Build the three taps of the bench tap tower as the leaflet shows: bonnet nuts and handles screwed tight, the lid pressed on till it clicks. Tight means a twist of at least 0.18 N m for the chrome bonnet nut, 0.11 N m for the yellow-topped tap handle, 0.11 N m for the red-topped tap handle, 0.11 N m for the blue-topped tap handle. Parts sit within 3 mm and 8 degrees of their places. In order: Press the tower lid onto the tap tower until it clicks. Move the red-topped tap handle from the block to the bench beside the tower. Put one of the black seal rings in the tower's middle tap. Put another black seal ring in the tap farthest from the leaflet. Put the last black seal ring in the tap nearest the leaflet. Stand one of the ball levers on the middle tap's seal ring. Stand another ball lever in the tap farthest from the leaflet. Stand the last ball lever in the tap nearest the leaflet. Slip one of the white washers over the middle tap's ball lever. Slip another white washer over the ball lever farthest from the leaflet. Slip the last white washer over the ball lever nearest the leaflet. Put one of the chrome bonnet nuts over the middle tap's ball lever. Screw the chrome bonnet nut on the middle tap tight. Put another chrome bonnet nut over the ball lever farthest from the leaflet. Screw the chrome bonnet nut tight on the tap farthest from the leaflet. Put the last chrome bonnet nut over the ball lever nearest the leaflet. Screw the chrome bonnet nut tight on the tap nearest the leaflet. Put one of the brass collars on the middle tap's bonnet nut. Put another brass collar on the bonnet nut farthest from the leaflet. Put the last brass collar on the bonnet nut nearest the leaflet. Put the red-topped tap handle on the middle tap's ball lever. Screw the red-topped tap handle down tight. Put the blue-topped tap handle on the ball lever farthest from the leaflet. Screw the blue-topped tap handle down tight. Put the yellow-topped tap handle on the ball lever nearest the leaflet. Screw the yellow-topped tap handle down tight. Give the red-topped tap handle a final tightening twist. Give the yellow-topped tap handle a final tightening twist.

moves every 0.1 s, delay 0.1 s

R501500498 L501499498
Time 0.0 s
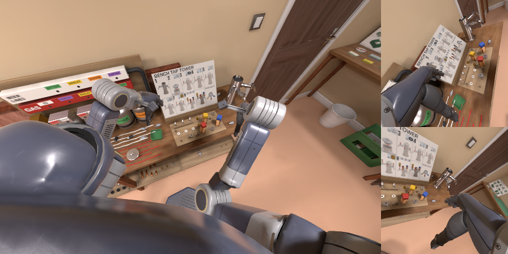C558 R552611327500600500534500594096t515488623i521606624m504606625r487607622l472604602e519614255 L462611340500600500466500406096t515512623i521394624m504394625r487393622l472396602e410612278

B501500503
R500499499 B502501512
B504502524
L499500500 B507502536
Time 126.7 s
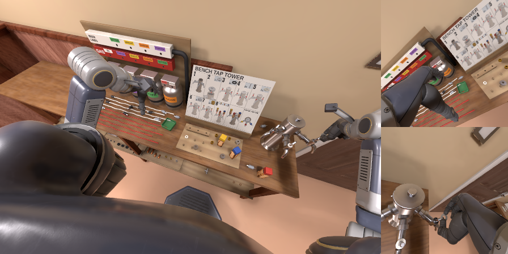C558 R640616312500600500577500564005t518532607i518559608m506544564r490542558l478541552e611604226 L461592340500600500466500406096t515512623i521394624m504394625r487393622l472396602e403598295

R500510499
R500510499
R499511499
R499511498
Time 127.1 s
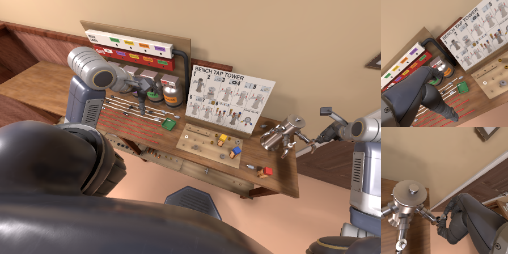C558 R640621312500600500577500564005t518532607i518559608m506544564r490542558l478541552e609606226 L461592340500600500466500406096t515512623i521394624m504394625r487393622l472396602e403598295

R499511498
R500514499t499502499i501495499r500501499
R501509500
R500504499
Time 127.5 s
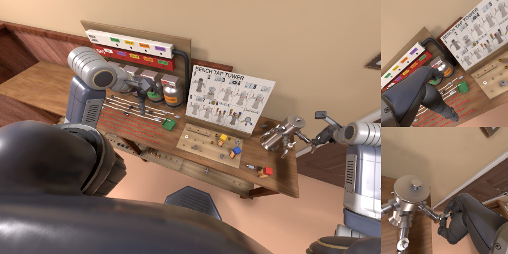C558 R640626312500600500577500564005t518532606i518560609m506544564r490542557l478541552e607608225 L461592340500600500466500406096t515512623i521394624m504394625r487393622l472396602e403598295

R499501499
hold
hold
hold
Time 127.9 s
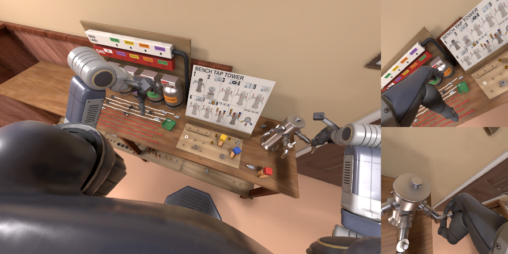C558 R640627312500600500577500564005t518532606i519560609m506544564r490542557l478541552e607608225 L461592340500600500466500406096t515512623i521394624m504394625r487393622l472396602e403598295

Rt499501499i500497499
Rt500500499i500499500
Rt500499500i500501500
Rt500497501i500503500
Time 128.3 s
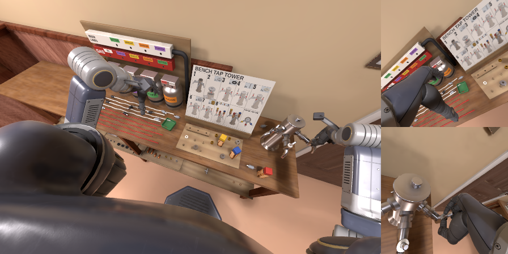C558 R640627312500600500577500564005t517532606i518560609m506544564r490542557l478541552e607608225 L461592340500600500466500406096t515512623i521394624m504394625r487393622l472396602e403598295

Rt500495502i500504500
Rt500493500i499509499m500500502r500500502l500500502
Rt500495500m500499506r500498503l501498503
Rt500497499m500499507r500497504l501497503
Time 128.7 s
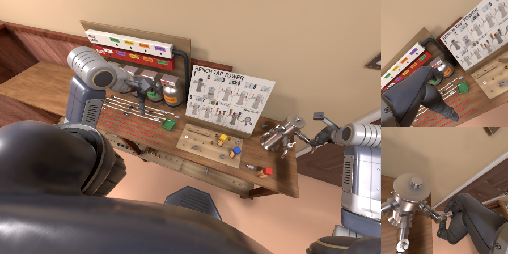C558 R640627312500600500577500564015t517526607i518567609m506544566r490542558l478541553e607608225 L461592340500600500466500406096t515512623i521394624m504394625r487393622l472396602e403598295

Rm500500506r500498504l500498503
Rm500500504r500498503l500500502
Rr500500502l500500502
Ri500499500r500500502l501500502
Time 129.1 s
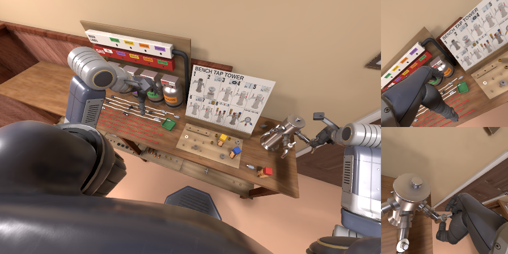C558 R640627312500600500577500564018t517524607i517570608m506543573r490539563l478539556e607608225 L461592340500600500466500406096t515512623i521394624m504394625r487393622l472396602e403598295

Rm500500501
Rr500500502l500500502
hold
R500496499r500501501
R500489499r500501501e507493501
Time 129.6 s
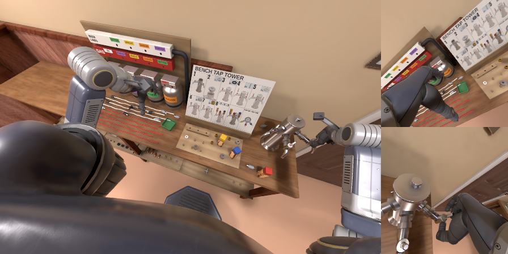C558 R640626312500600500577500564017t517524607i517569608m506543574r490540565l478539559e607608225 L461592340500600500466500406096t515512623i521394624m504394625r487393622l472396602e403598295

R498479499e511488504
R495468500500499500500e514485508
R485464502500497500500e514484512
R468470506500496500500e509488514
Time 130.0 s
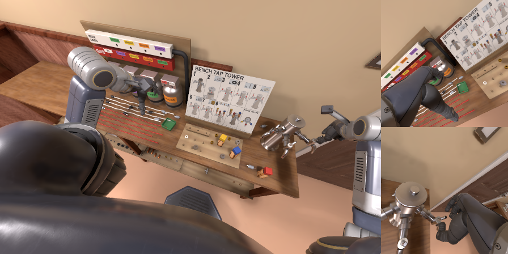C558 R637614313500600500576500566017t517524607i517569608m506543574r490540566l478539559e612602227 L461592340500600500466500406096t515512623i521394624m504394625r487393622l472396602e403597295

R452480510500494500500e503495517
R440492512500491500500e497501520
R435501513500490500500e494504521
R434507513500489501500e492504522
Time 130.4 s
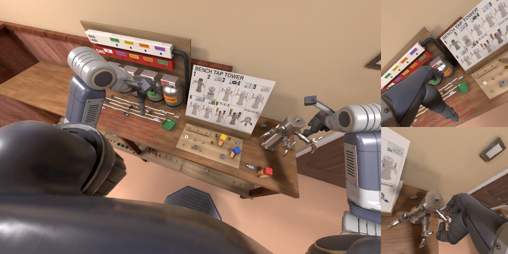C558 R612609318501600501567499574017t517524607i517569608m506543574r490540566l478539559e612602235 L461592340500600500466500406096t515512623i521394624m504394625r487393622l472396602e403598295

R434510513500488501500
R435513513500488500500
R436516513500488500500
R436518513500487501500e486504525
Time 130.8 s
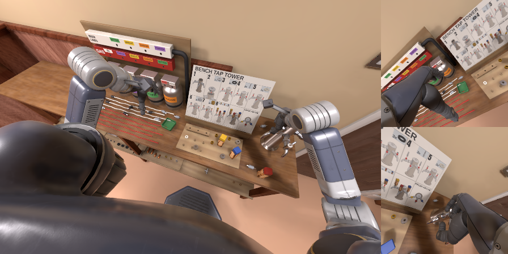C558 R584615325500600500553500585017t517524607i517569608m506543574r490540566l478539559e606605246 L461592340500600500466500406096t515512623i521394624m504394625r487393622l472396602e403598295

R437519513500486500500e486502525
R438520513500486500500e483504525
R438522512500486501500e480504524
R438524512500486501500e479503524
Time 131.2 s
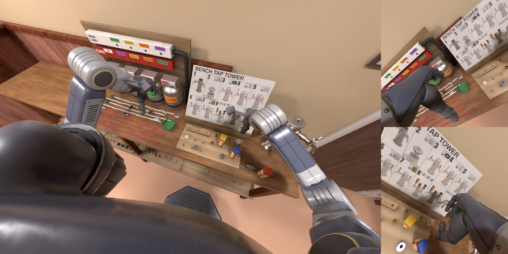C558 R556625331500600500533500594017t517524607i517569608m506543574r490540566l478539559e599607257 L461592340500600500466500406096t515512623i521394624m504394625r487393622l472396602e403598295

R439525512501486500500e478503523
R440527512501487500500e476502523
R441529511500488501500e474501522
R443531511501488501500e472501521
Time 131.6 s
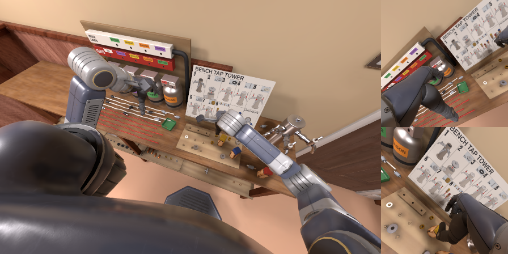C558 R529637337500600499514501599017t517524607i517569608m506543574r490540566l478539559e588607268 L461592340500600500466500406096t515512623i521394624m504394625r487393622l472396602e404598295

R444533512501488501500e471501519
R446537511501489501500e468500518
R451540510501491501500e468500515
R460542508501493501500
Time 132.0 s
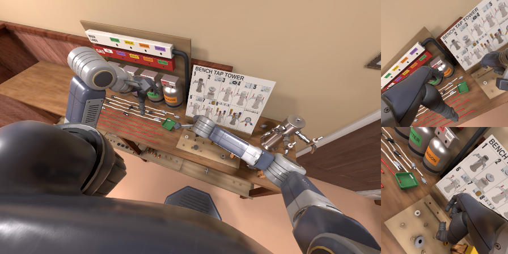C558 R505653342500600499497501600017t517524607i517569608m506543574r490540566l478539559e575607276 L462592340500600500466500406096t515512623i521394624m504394625r487393622l472396602e404598295

R471538506501494501500
R485528503
R496517501501498501500
R501507501
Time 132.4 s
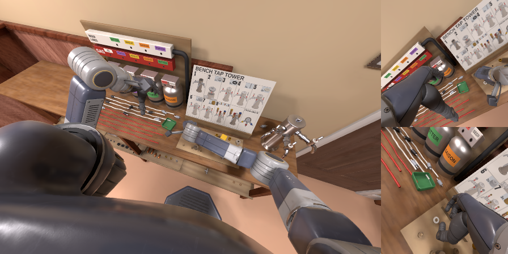C558 R496667344500600500491500600017t517524607i517569608m506543574r490540566l478539559e567609277 L462592340500600500466500406096t515512623i521394624m504394625r487393622l472396602e404597295

hold
hold
hold
R501508498
R501516498
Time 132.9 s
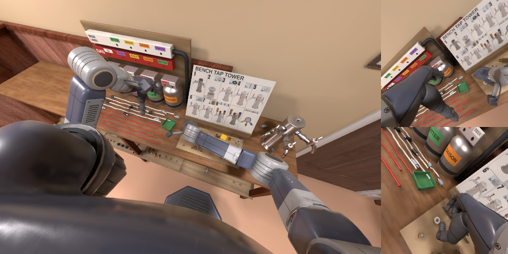C558 R496667344500600500491500600017t517524607i517569608m506543574r490540566l478539559e567609277 L462592340500600500466500406096t515512623i521394624m504394625r487393622l472396602e404598295

R500517498
R500513498
R500510498e497499502
R501507498
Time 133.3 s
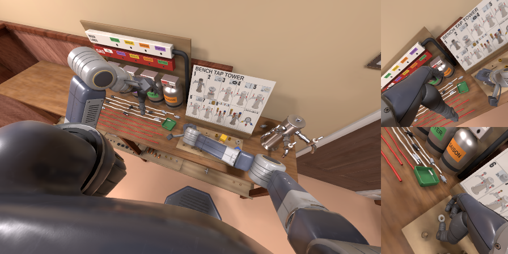C558 R496675344500600500491500600017t517524607i517569608m506543574r490540566l478539559e566610276 L462592340500600500466500406096t515512623i521394624m504394625r487393622l472396602e404598295

R501503499
hold
hold
Rt500504500i500495500
Rt500505500
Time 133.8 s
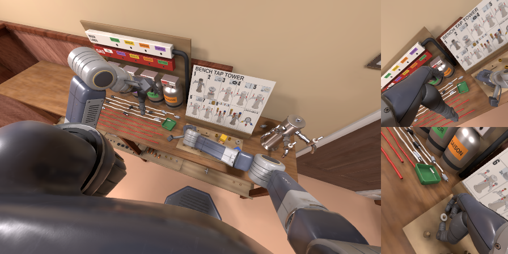C558 R496676344500600500491500600017t517524607i517569608m506543574r490540566l478539559e566610276 L462592340500600500466500406096t515512623i521394624m504394625r487393622l472396602e404598295

Ri500495500
Rt500503500i501495500
Ri501495500
Rt500502500i501494500
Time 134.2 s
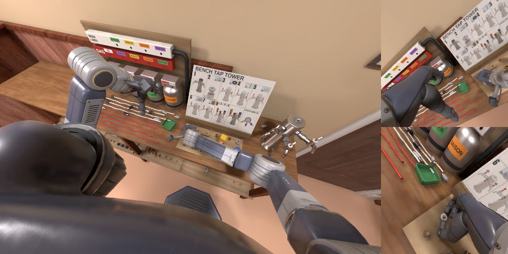C558 R496676344500600500491500600008t517529607i518562608m506543574r490540566l478539559e566610276 L462592340500600500466500406096t515512623i521394624m504394625r487393622l472396602e404598295

Rt500503500i500495500
Rt500501500i500499500
Rt500502498i500498498m500500499r500500499
Rt501503498i501496497m500500497r500500497l501501498
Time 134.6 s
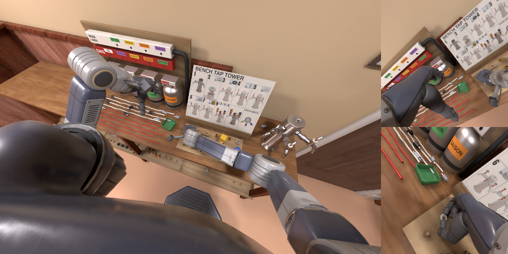C558 R496676344500600500491500600006t517530607i518559609m506543574r490540566l478539559e566610276 L462592340500600500466500406096t515512623i521394624m504394625r487393622l472396602e404598295

hold
R501496499t500504498i501494497m500500497r500500497l501501497
R501492499i501494498m500500497r500500497
R502482499m500500497r500500497l500500498
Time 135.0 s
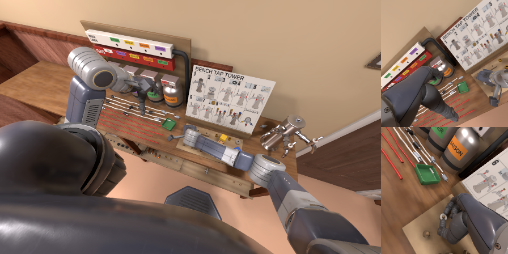C558 R497675344500600500491500600005t518531607i518560608m507544570r490540562l479540556e566610276 L462592340500600500466500406096t515512623i521394624m504394625r487393622l472396602e404598295

R506473498m500500497r500500497l500500498
R520464496
R536458494i501494497m500500497r500501498l500501498e533496492
R548458492e540496487
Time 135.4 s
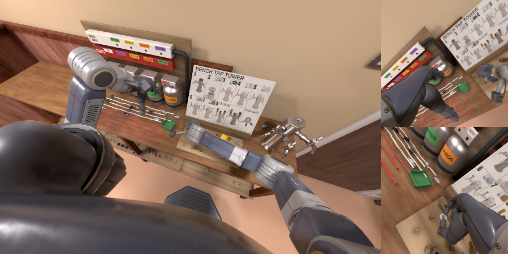C558 R505660342499600501491499600005t518532607i518560609m507544567r491540559l479540554e576609274 L462592340500600500466500406096t515512623i521394624m504394625r487393622l472396602e404598295

R555459490e541496482
R558461490m500501499r499501499l500501499e540495478
R559463490499500499500e538493477
R559465489e536491475
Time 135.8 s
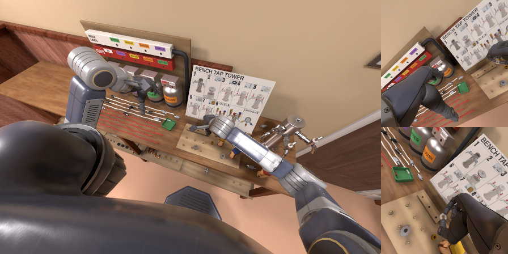C558 R529642339500600501491499600005t518532607i518560609m507544565r490542558l478541553e593607264 L462592340500600500466500406096t515512623i521394624m504394625r487393622l472396602e403598295

R560467489e534489473
R562468490e532488472
R563468490e530486471
R563469489e527485471
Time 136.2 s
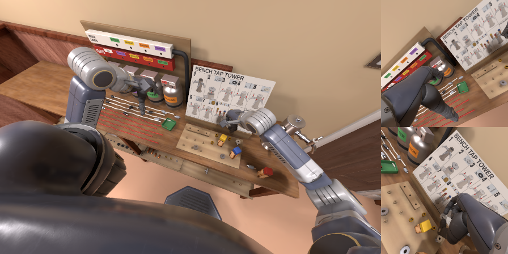C558 R556628334500600501491499600005t518532607i518560609m507544565r490542558l478542552e607602251 L461592340500600500466500406096t515512623i521394624m504394625r487393622l472396602e403598295

R563471489e524484472
R562472489e521484473
R562473490e517484475
R558478490e513486478
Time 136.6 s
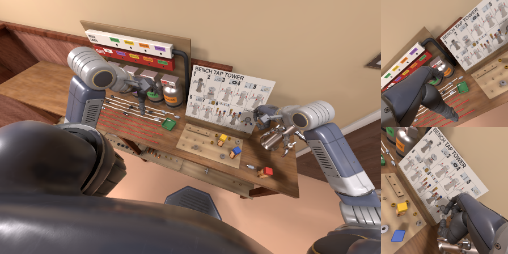C558 R584616330500600500491500600005t518532607i518560609m507544565r490542558l478542552e616596238 L461592340500600500466500406096t515512623i521394624m504394625r487393622l472396602e403598295

R550484491e510489482
R535492493
R521498496
R509500498500501500500
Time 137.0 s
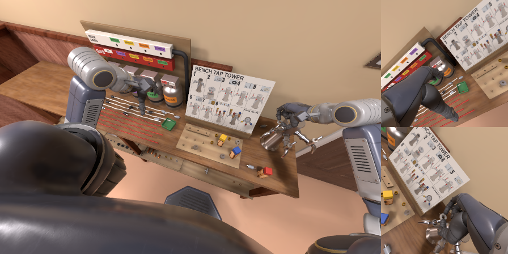C558 R600612327500600500491500600005t518532607i518560609m507544565r490542558l478542552e619593232 L461592340500600500466500406096t515512623i521394624m504394625r487393622l472396602e403598295

R502500499
hold
hold
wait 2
R499500499
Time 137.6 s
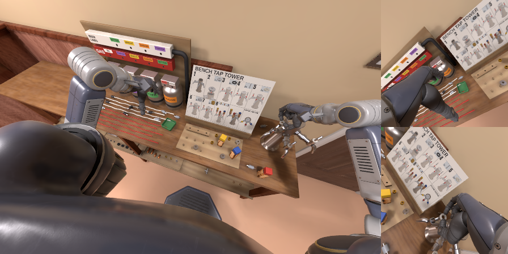C558 R601612327500600500491500600005t518532607i518560609m507544565r490542558l478542552e619593232 L461592340500600500466500406096t515512623i521394624m504394625r487393622l472396602e403598295

hold
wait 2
R499504499
R499508499
R500507500t499502498i501493496r500501499
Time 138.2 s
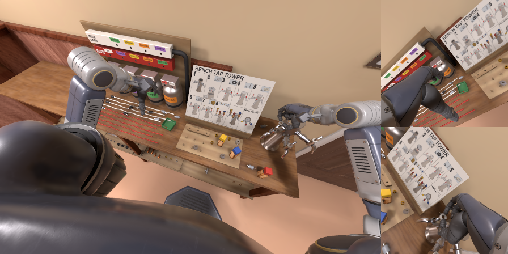C558 R600614327500600500491500600005t518532607i518560609m507544565r490542558l478542552e618594231 L461592340500600500466500406096t515512623i521394624m504394625r487393622l472396602e403598295

R500505500
R499507499
R500509499
R500510499
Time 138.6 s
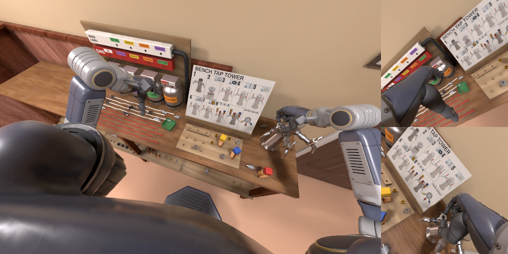C558 R600617327500600500491500600006t518531607i518560609m507544565r490543557l478542552e617596231 L461592340500600500466500406096t515512623i521394624m504394625r487393622l472396602e403598295

R500510499
R500511499
R500511499
R500510498
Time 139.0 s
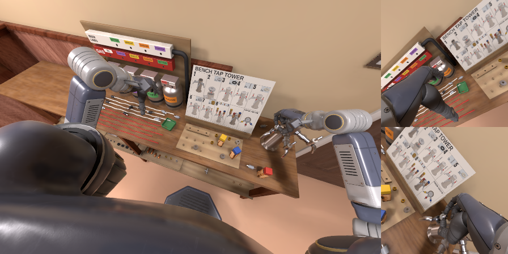C558 R600622327500600501491499600006t517531607i518560609m507544565r490543557l478542552e615599230 L461592340500600500466500406096t515512623i521394624m504394625r487393622l472396602e403598295

R499512498e498503497
R500510500
R500506499
hold
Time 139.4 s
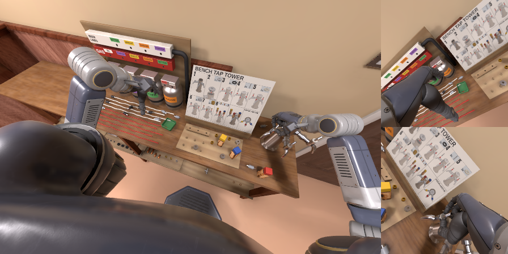C558 R600626327500600500491500600005t517532606i518560609m507544565r490543557l478542552e614600228 L461592340500600500466500406096t515512623i521394624m504394625r487393622l472396602e403598295

R499500499
hold
hold
R500499499t499501499i501495497
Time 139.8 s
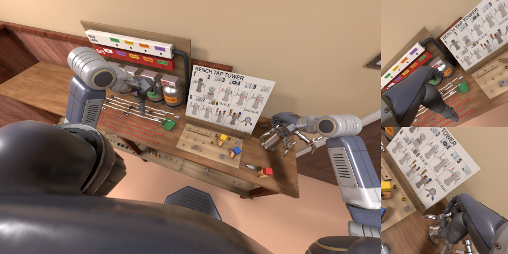C558 R600626327500600500491500600005t517532606i518560609m507544565r490543557l478542552e614600228 L461592340500600500466500406096t515512623i521394624m504394625r487393622l472396602e403598295

Rt500501500i501498499
Rt500499500i500501500
Rt500497500i500502500
Rt500496501i499504500
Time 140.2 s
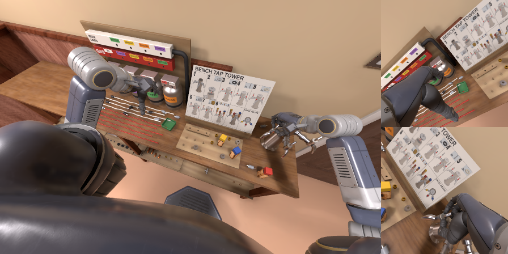C558 R600626327500600500491500600007t517531606i518561609m507544565r490543557l478542552e614600228 L461592340500600500466500406096t515512623i521394624m504394625r487393622l472396602e403598295

Rt500493500i499509499m500499502r500500502l500500502
Ri499508499m500499505r500498504l500498503
Rm500500506r500499504l500499502
Rm500500506r500501504l501498503
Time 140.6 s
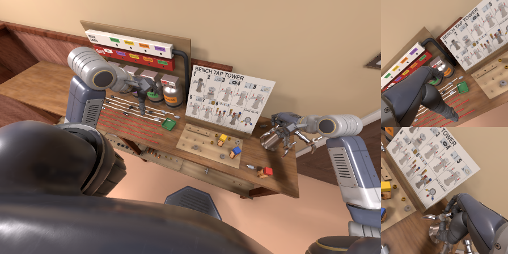C558 R600626327500600500491500600017t517524606i517569608m507544569r490541561l478540555e614600228 L461592340500600500466500406096t515512623i521394624m504394625r487393622l472396602e403598295

Rm500500504r500501503l501499503
Rm500500503r500500502l501499504
Rr500500502l500500502
Rr500499501l500500502
Rr500499501
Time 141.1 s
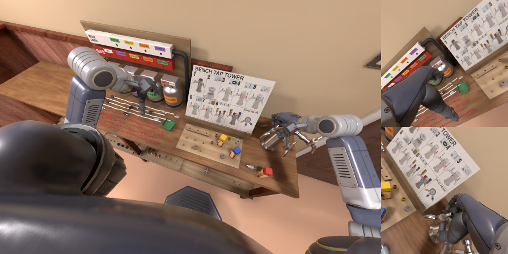C558 R600626327500600500491500600018t517524606i517570608m507544574r490541565l478539559e614600228 L461592340500600500466500406096t515512623i521394624m504394625r487393622l472396602e403598295

Rr500499501
R500498499
R500490499r500499501
R499480499
R495472500
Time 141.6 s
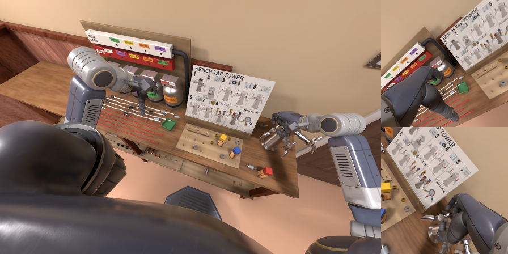C558 R600622327500600500491500600018t517524606i517570608m507544574r490540566l478539560e615598229 L461592340500600500466500406096t515512623i521394624m504394625r487393622l472396602e403598295

R491468502
R487473503
R486482503e506488512
R491491501
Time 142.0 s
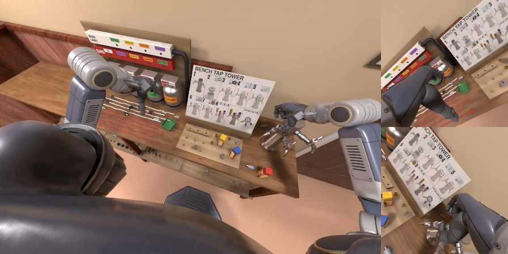C558 R595611329500600500491500600018t517524606i517570608m507544574r490540566l478539560e619593235 L461592340500600500466500406096t515512623i521394624m504394625r487393622l472396602e403598295

R497497499
hold
hold
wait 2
Rt500498504i500503506m499500505
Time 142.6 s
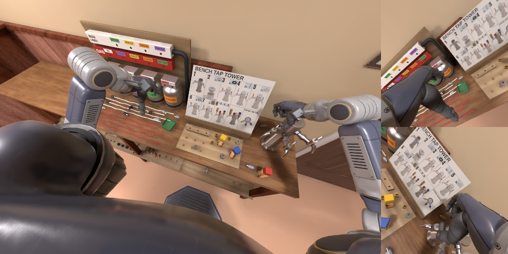C558 R595610329500600500491500600018t517524606i517570608m507544574r490540566l478539560e619592235 L461592340500600500466500406096t515512623i521394624m504394625r487393622l472396602e403598295

Rt500489514i500515515m499505523
Rt501476517i503527516m498528544
Rt498469511i505528509m498551543
Rt498476503i506519501m499549525
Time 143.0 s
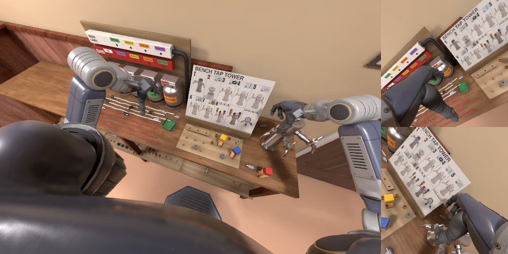C558 R595610329500600500491500600067t518501624i519598625m503569619r490540566l478539560e619592235 L461592340500600500466500406096t515512623i521394624m504394625r487393622l472396602e403598295

Ri504508499m503533506
Rt499495499m503518500
Ri501501500
Rm501505500
